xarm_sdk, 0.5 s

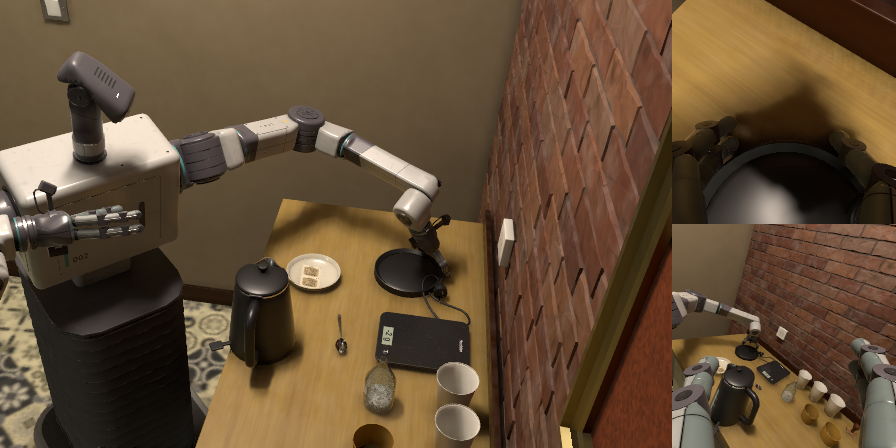R 391 -58 503, 16 99 -7, 90 -11 43, 126, tips 0 -75 146, 12 74 147, -12 74 147. L 388 784 22, 4 47 -88, 98 -19 -5, 92, tips 0 55 146, 12 -54 147, -12 -54 147. Camera 1429 -422 1286, -62 51 -60, 60 80 5
right.set_servo_cartesian([391.0, -57.7, 503.4, 99.8, -64.4, 162.2])
right.set_gripper_position(850)
right.move_thumb(0.0, -74.9, 145.6)
right.move_index(11.5, 73.6, 146.7)
right.move_middle(-11.5, 73.6, 146.7)
left.set_servo_cartesian([388.3, 783.8, 22.4, -176.5, -27.8, 77.2])
left.set_gripper_position(620)
left.move_thumb(0.0, 55.0, 146.0)
left.move_index(11.5, -54.1, 146.9)
left.move_middle(-11.5, -53.9, 146.9)

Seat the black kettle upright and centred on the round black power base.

right.set_servo_cartesian([390.6, -57.8, 503.2, 99.6, -64.4, 162.4])
left.set_servo_cartesian([360.3, 731.4, 22.3, -176.7, -27.9, 94.8])
left.move_thumb(0.0, 55.0, 145.9)
left.move_index(11.5, -53.7, 146.6)
left.move_middle(-11.5, -54.3, 146.8)
